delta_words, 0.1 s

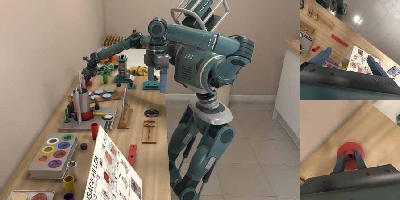R -438 796 1953, -41 87 27, 54 -1 84, 29. L 28 437 1052, 0 100 0, 35 0 -94, 110. Base. Camera 826, 0 43 90, 100 -1 0

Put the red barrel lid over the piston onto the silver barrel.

R right 2 up 31 near 4 cw 1 close 29 L right 0 B500500500
